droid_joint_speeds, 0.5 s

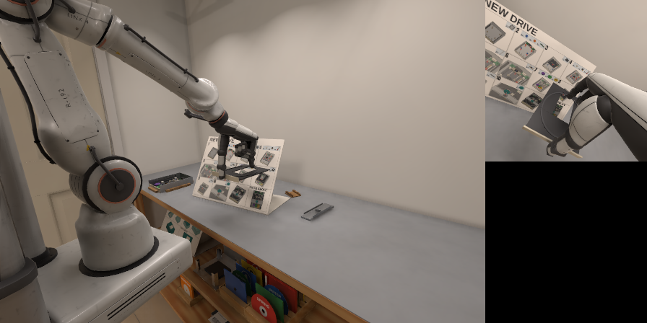R joints 9 -20 141 -12 23 6, 493 -49 192, 5 3 -100, 97 -26 4, 85, tips 22 -6 177, 21 137 178, 10 64 89, -14 60 80, -31 59 72. Torso joints 485. Base. Camera -203 -539 419, 81 54 -23, 54 -84 -7

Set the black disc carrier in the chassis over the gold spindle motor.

[-0.67, 0.05, -0.07, -1.01, 0.25, 1.32, 0.49, 0.000, 0.000, 0.000, 0.000, 0.000, 0.000, 0.000, 0.000, 0.000, 0.000, 0.000, 0.000, 0.000, 0.000, 0.000, 0.000, 0.000, 0.000, 0.000]
